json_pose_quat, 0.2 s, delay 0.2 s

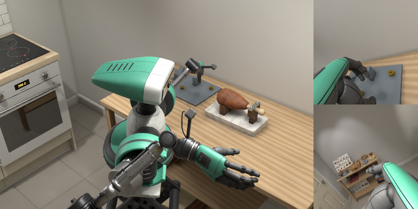R 347 -399 534, 88 28 -37, 34 -94 8, 96, tips 15 -12 123, 21 106 124, 4 106 125, -13 107 122, -28 104 102. L 237 707 162, 7 28 -96, -9 -95 -29, 44, tips 15 -17 124, 24 -76 125, 6 -76 125, -10 -40 66, -21 -39 60. Base. Camera 213 -1267 1325, -10 82 -56, 100 7 -6
{"right": {"position": [0.347, -0.399, 0.534], "rotation": [0.063, -0.813, -0.163, -0.555], "gripper": 0.096, "thumb": [0.015, -0.012, 0.123], "index": [0.021, 0.106, 0.124], "middle": [0.004, 0.106, 0.125], "ring": [-0.013, 0.107, 0.122], "little": [-0.028, 0.104, 0.102]}, "left": {"position": [0.237, 0.707, 0.162], "rotation": [0.143, -0.988, 0.050, -0.026], "gripper": 0.044, "thumb": [0.015, -0.017, 0.124], "index": [0.024, -0.076, 0.125], "middle": [0.006, -0.076, 0.125], "ring": [-0.010, -0.040, 0.066], "little": [-0.021, -0.039, 0.060]}, "base": [0.000, 0.000, 0.000]}

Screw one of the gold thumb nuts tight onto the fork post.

{"left": {"position": [0.179, 0.772, 0.117], "rotation": [0.067, -0.998, 0.002, -0.011], "ring": [-0.010, -0.040, 0.067]}}
